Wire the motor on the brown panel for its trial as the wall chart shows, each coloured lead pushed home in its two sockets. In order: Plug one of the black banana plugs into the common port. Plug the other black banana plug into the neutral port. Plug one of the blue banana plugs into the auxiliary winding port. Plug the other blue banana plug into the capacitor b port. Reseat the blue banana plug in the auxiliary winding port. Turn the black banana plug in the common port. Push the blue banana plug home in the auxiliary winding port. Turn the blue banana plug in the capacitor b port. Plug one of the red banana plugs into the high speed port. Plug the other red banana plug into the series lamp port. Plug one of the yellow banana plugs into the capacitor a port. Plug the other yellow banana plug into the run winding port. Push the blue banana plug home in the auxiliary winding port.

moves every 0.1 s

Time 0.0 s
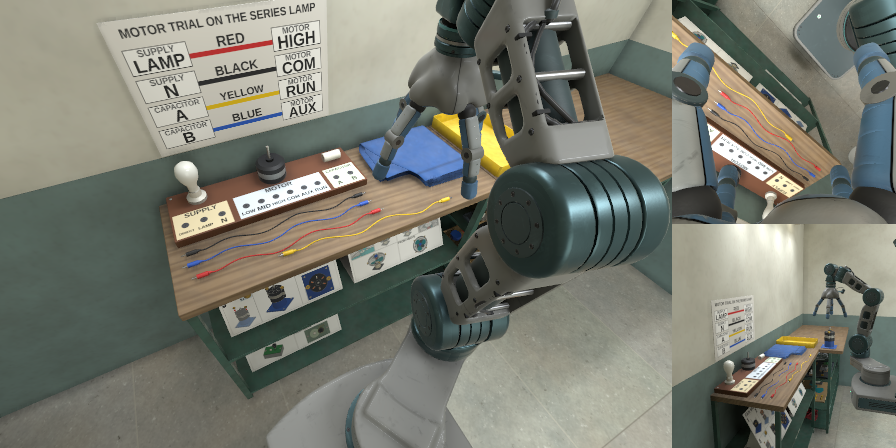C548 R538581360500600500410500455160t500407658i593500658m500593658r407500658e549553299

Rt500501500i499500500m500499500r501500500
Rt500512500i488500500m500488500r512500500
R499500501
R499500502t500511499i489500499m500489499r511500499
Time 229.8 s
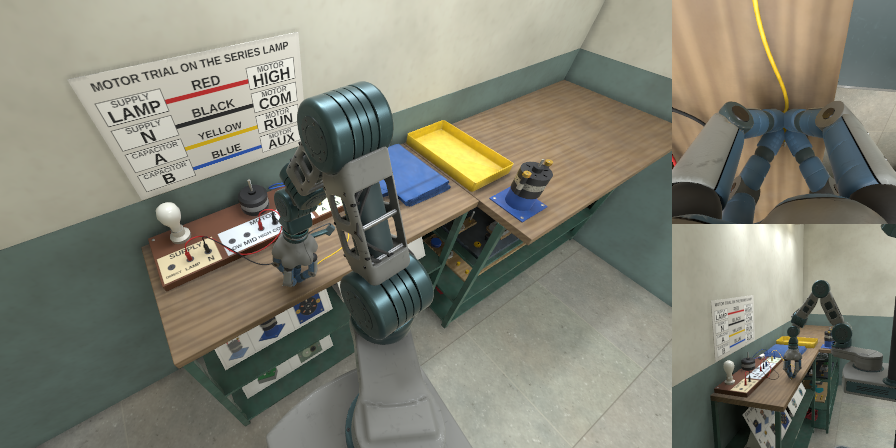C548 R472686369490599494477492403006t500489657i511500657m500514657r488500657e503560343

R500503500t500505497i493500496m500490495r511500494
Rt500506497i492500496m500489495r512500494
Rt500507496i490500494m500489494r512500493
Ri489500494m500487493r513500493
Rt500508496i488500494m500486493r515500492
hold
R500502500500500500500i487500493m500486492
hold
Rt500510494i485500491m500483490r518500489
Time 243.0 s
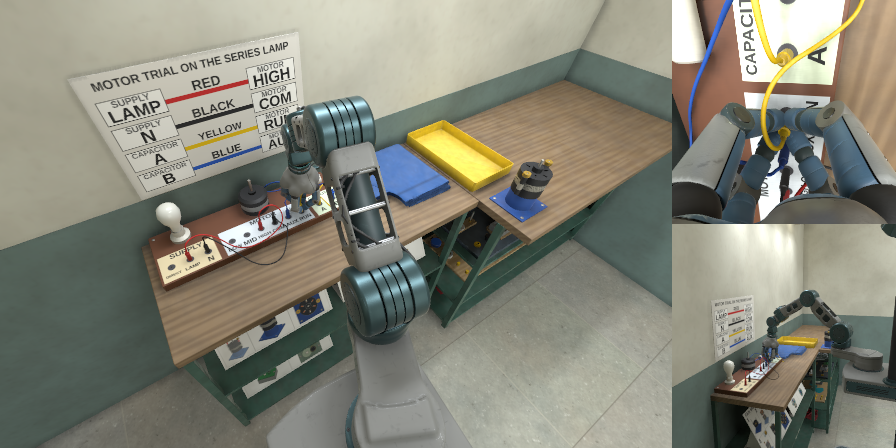C548 R472676427493599512478510403005t500489658i512500657m500513658r488500658e501573363

R500507500t500520488i473500482m500472482r529500481
R500509500t500522486i470500479m500470479r532500478
R500510500t500523486i469500478m500469478r533500477
R500510500
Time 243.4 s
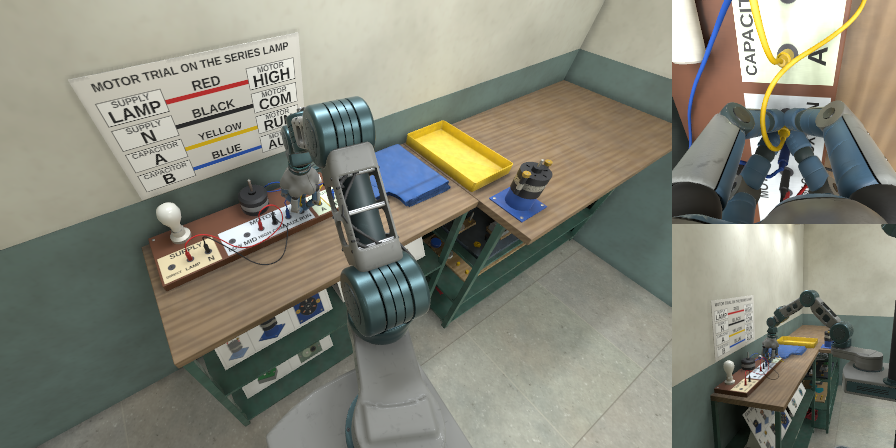C548 R472677427492599512478511403004t500490658i512500657m500513657r488500658e500574364

hold
hold
hold
R500503499
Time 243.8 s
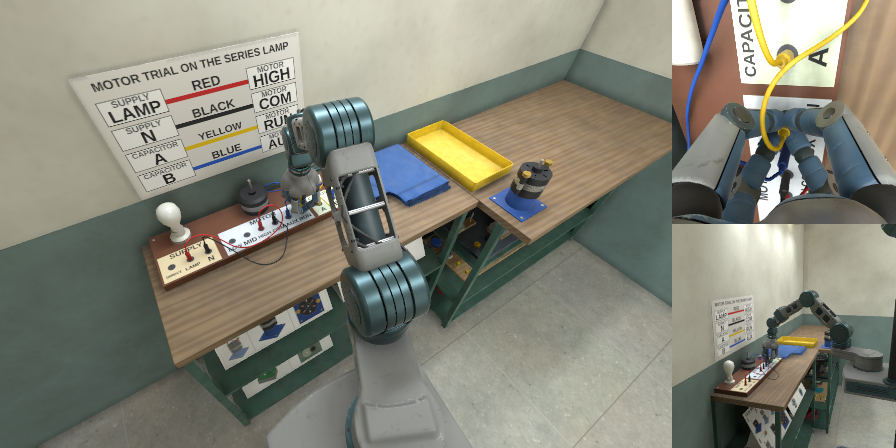C548 R472678427492599512478510403004t500489658i512500657m500513657r488500658e500574364

R500502499t500522486r532500477
R500501499t500516490i477500485m500477485r524500484
Rt500503496i493500495m500492495r508500494
Rt500494500i504500500m500504500r495500499
Rt500493500i506500500m500505500r494500500
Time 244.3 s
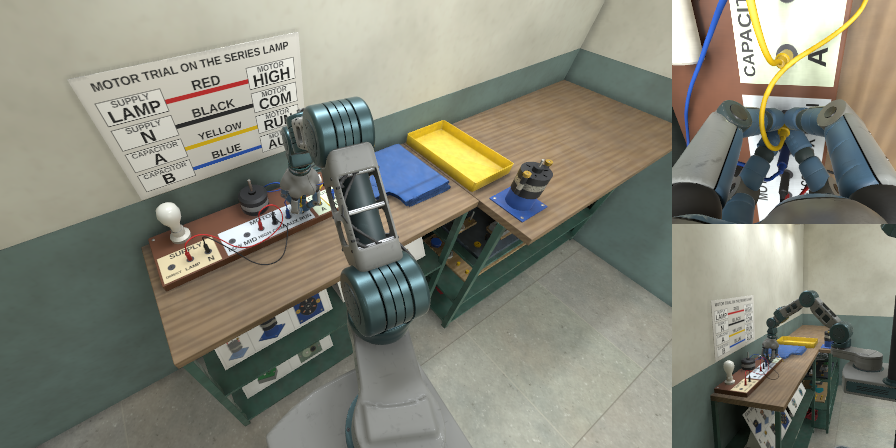C548 R472678427493599512478510403008t500487657i513500657m500514657r487500657e500574363

Rt500493501i506500501m500505501r494500501
Rt500497501i504500501r495500501
Ri501500500m500501500
Rt500501500r498500500
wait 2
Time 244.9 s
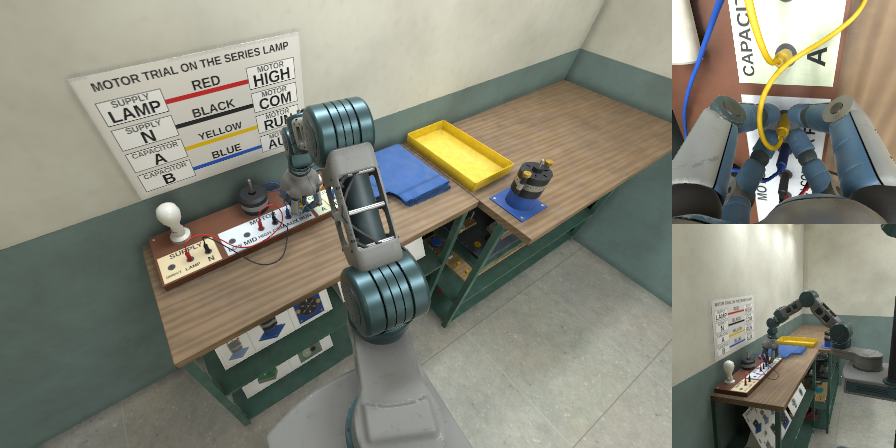C548 R472678427493599512478510403017t500482658i518500657m500518657r480500658e500574363

R500489500t500488499i512500500m500512500r487500499
R501477500t500488500r484500499
R501464499i510500500m500510500r484500499
R502457497r493500500
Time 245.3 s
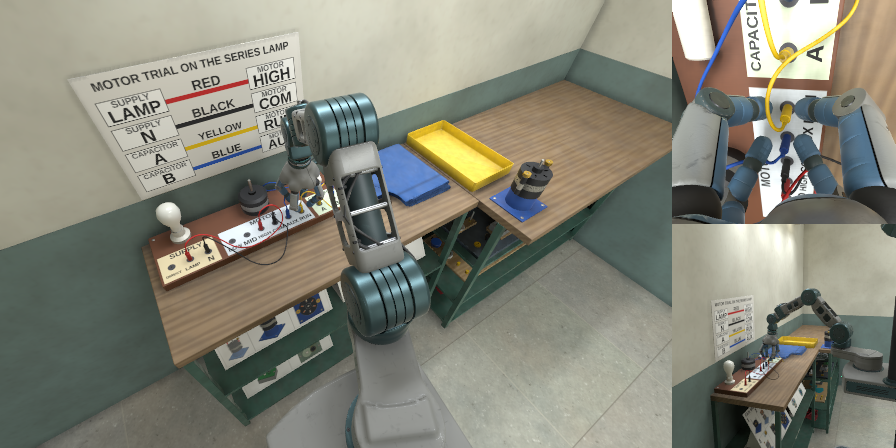C548 R472669427492599512478510403039t500471658i529500657m500529657r467500657e502570360

R505449494t500499500r501500501
R508445491r505500501
R512444487
R517446484
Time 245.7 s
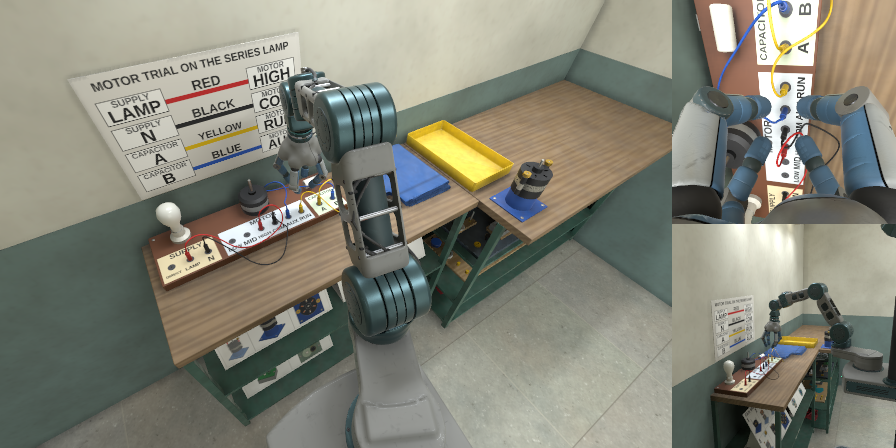C548 R476647423492599513478511403042t500470658i530500657m500530657r468500658e507562351

R525450482
R533457482
R538469485
R539480490
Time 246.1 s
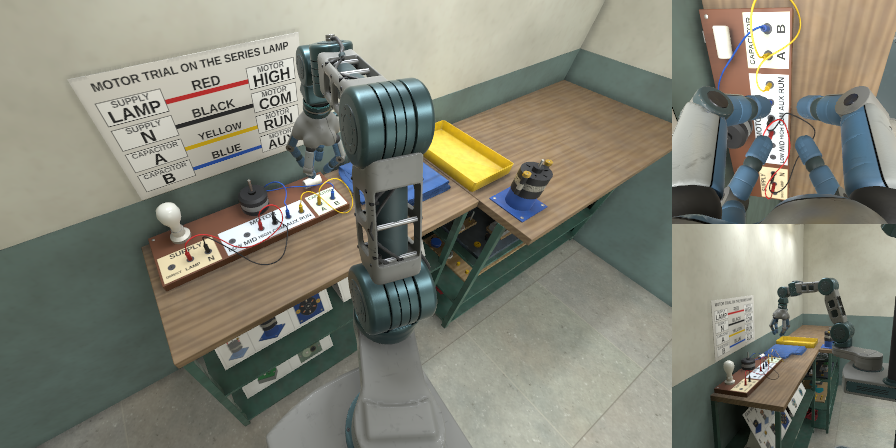C548 R488629416492599513478511403042t500470658i530500657m500530657r469500658e516556340

R534490495
R526496499
R514499501
R505500501
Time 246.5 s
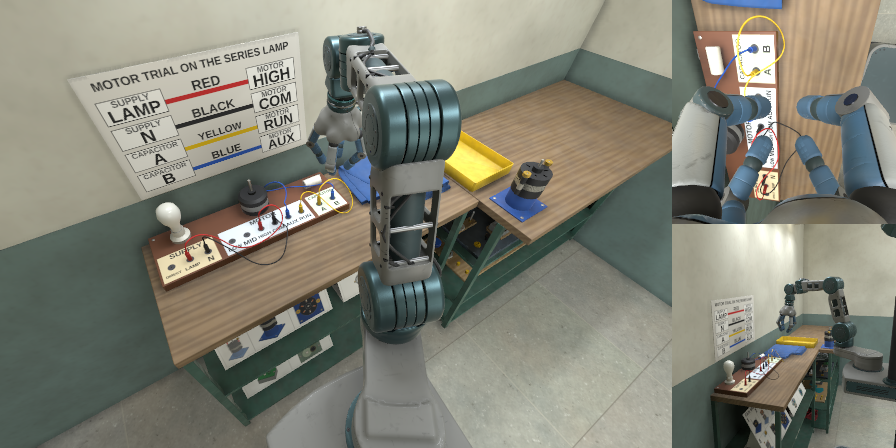C548 R499626415492599512478510403042t500470658i530500657m500530657r469500658e521555337

hold
hold
R489505501500499500500t500504500i496500500m500496500r504500500
R477512503500497500500t500505498i493500498m500493498r507500498
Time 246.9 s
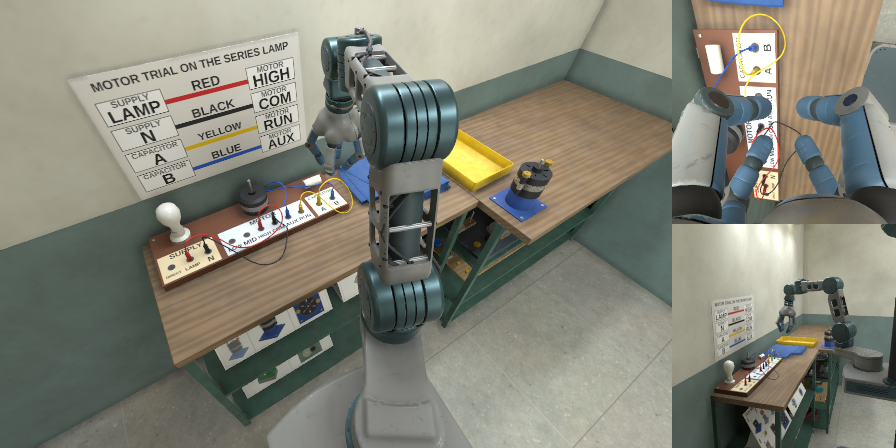C548 R496628415492599512479510403038t500472658i529500657m500529657r471500658e520555338

R465520504500496500500t500503500i497500500m500497500r504500500
R458525505500496500500t500505498i493500497m500493497r507500497
R452532506500496499500t500499501i501500501m500502501r499500501
R450537506501496499500t500499501m500501501
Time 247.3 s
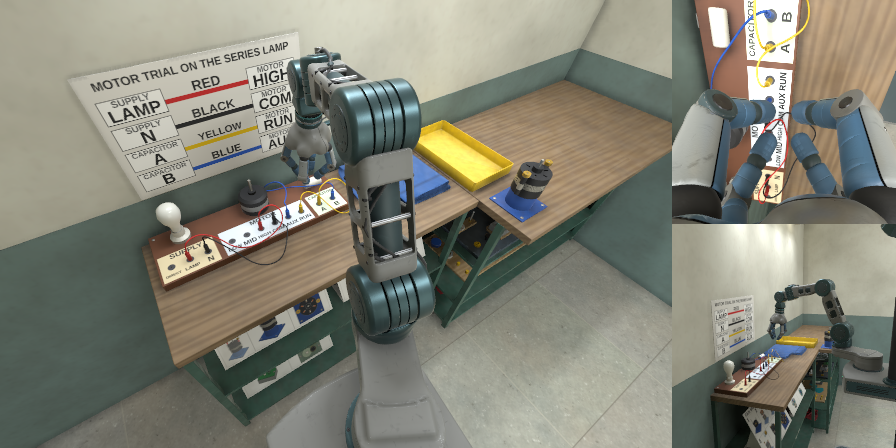C548 R478640417493599511485509402031t500475657i524500656m500525656r476500657e512558344

R455539505501496500500t500498501
R465536504501496500500m500501501
R477531503501496500500
R486525502501497500500
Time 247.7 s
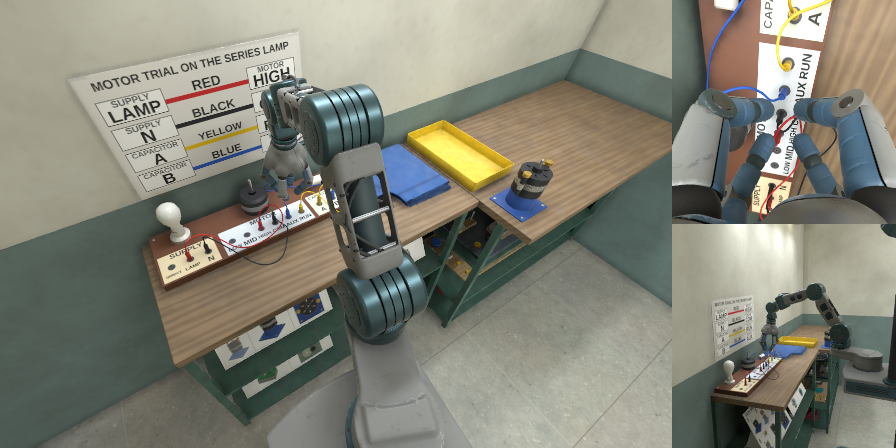C548 R465654419493599511491510401034t500474657i526500657m500526658r474500658e502564351

R494514500501498500500
hold
hold
hold
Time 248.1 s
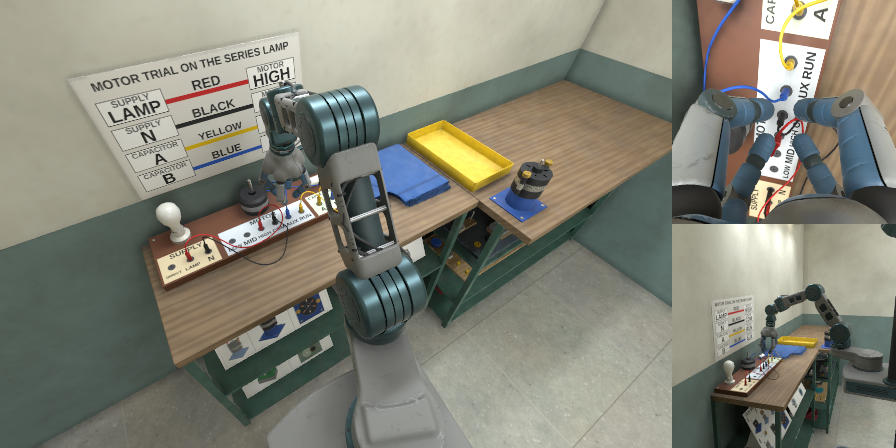C548 R464656419492599511492511401034t500474657i526500657m500526658r474500658e500565352

hold
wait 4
R499510501500499500500t500502499i497500499m500496499r504500499
R499521502500498500500t500505498i492500497m500492497r508500497
R499529503t500501500i498500499m500497499r503500499
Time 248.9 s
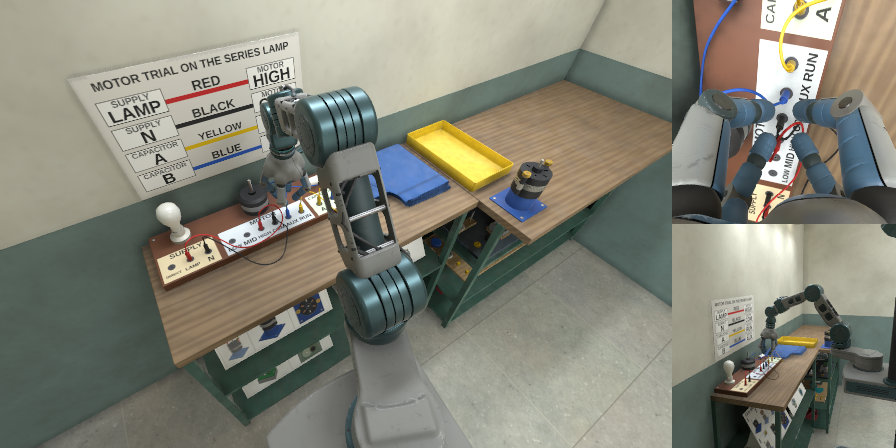C548 R464660419492599511494511401028t500476657i524500656m500523657r477500657e499566354

R499529503t500503499i495500498m500495498r505500498
R498527503t500498502i503500502m500504502r496500502
R498524502t500499501
R499519502t500498501
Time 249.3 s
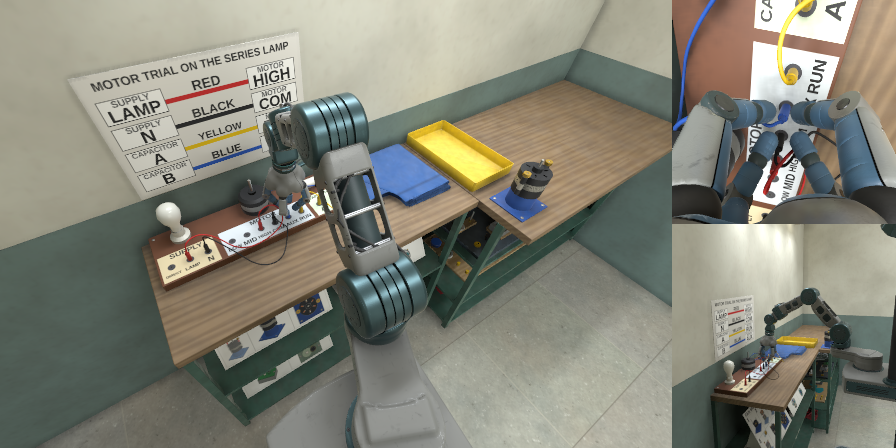C548 R463672420492599511494511401029t500476658i523500657m500523657r477500657e497570358

R500514501
R500510501
R499507500
hold
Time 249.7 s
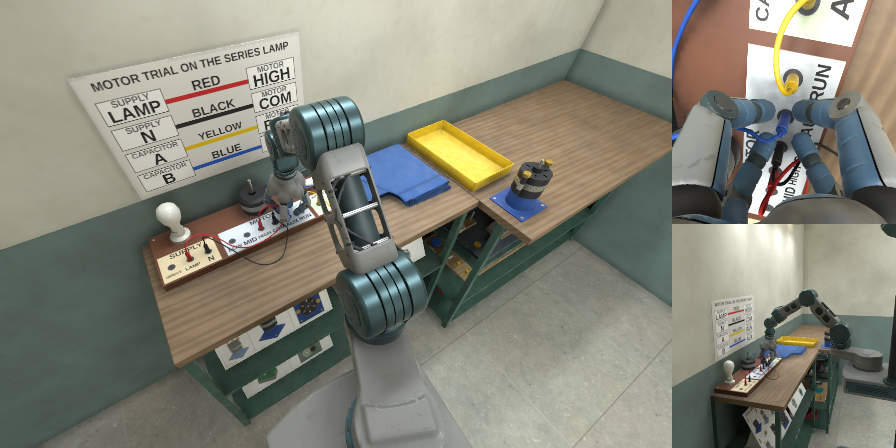C548 R463677421492599511494511401031t500475658i524500658m500525658r475500658e496573360

R500501500
hold
hold
Rt500505500i495500500m500495500r505500500
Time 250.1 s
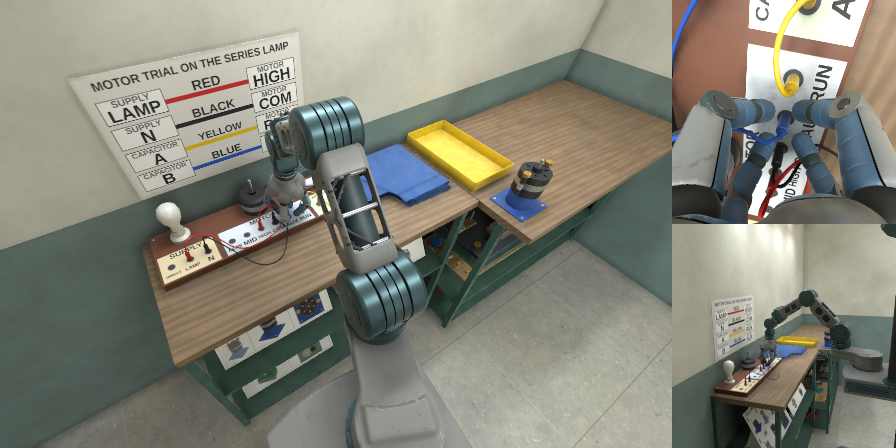C548 R463677421492599511494511401031t500475658i524500658m500525658r475500658e496573360

Rm500494500r506500500
Rt500505500i495500500m500494500r506500500
Rt500505500i495500500m500494500r506500500
Rt500505500i495500500m500494500r506500500
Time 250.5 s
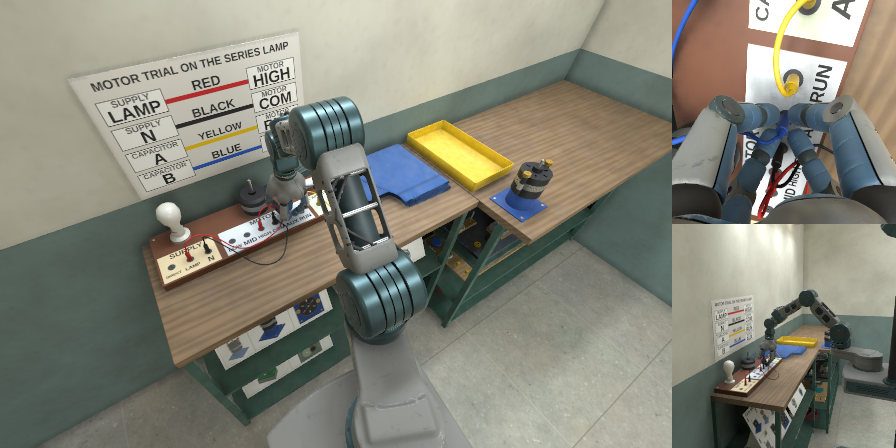C548 R463677421492599511494511401016t500482658i518500658m500518658r482500658e496573360

Rt500506500i495500500m500494500r506500500
Rt500506500i494500500m500494500r506500500
Rt500506500i494500500m500494500r501500500
Rt500500499i494500500m500499499r500500499
